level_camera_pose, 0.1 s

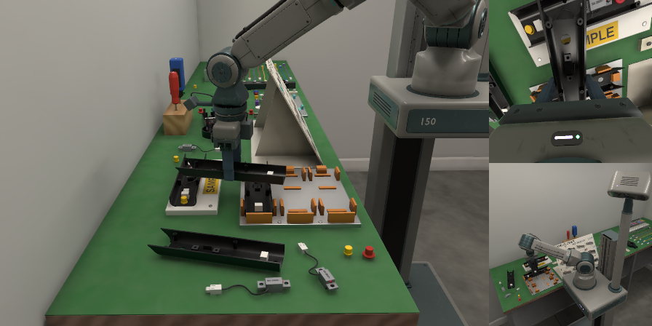R -31 368 808, 1 100 7, 22 -7 97, 58. Base. Camera 446, -1 40 91, 100 1 0
R492592452501600507522493597058 B500500500

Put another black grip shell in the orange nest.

R497592452502600507538492592048
